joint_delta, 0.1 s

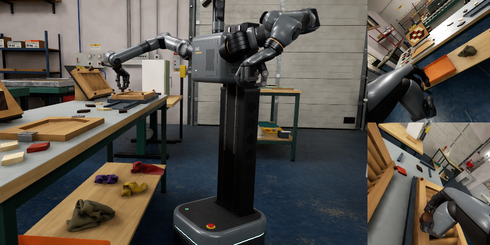R joints 9 109 -34 93 90 -99 150, 323 -681 938, -2 0 -100, -89 -45 2, 25, tips 17 24 123, 25 65 125, 6 66 125, -14 42 56. L joints 84 147 -97 118 133 -54 -51, 322 547 995, 1 0 -100, -91 42 -1, 12, tips 18 -27 107, 26 -66 109, 6 -44 75, -13 -40 67. Torso joints 617. Base. Camera 1055 1316 1051, -51 -84 -17, -85 52 2

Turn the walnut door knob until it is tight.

R460601459596483657399503t499498500i500502500m500501500r500500500 L500500499499500500499499t500500500i500500500m500500500r500500500 B500500500
